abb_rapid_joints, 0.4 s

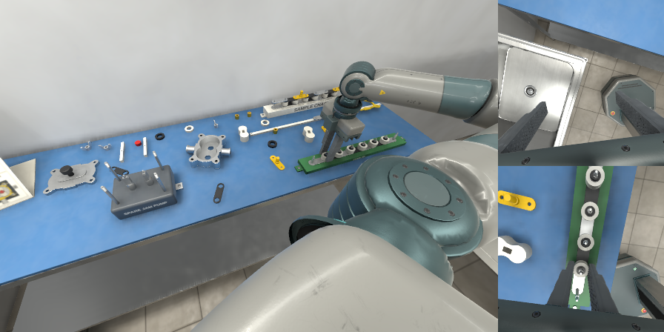R joints 93 113 -97 131 -94 88 -47, 262 -575 39, -1 0 -100, -90 43 0, 26. L joints -10 120 23 108 122 -91 27, 451 474 307, 0 0 -100, 0 -100 0, 128. Torso joints 691. Base. Head -44 49. Camera 108 -55 532, 46 -45 -76, -70 -72 0
T_ROB_R: MoveAbsJ [92.6,113.2,-96.9,130.9,-93.9,87.6,-46.8], vmax, fine, tool0;
T_ROB_R: g_MoveTo 25.5;
T_ROB_L: MoveAbsJ [-9.7,119.9,23.3,108.3,121.6,-91.1,27.4], vmax, fine, tool0;
T_ROB_L: g_MoveTo 128.0;
Set_torso [690.8];
Set_base [0.0,0.0,0.0];
Set_head [-44.3,49.4];

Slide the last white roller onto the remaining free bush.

T_ROB_R: MoveAbsJ [92.6,113.3,-96.8,130.9,-93.8,87.6,-46.9], vmax, fine, tool0;
T_ROB_R: g_MoveTo 36.5;
Set_base [0.3,0.0,0.0];
Set_head [-44.1,49.4];
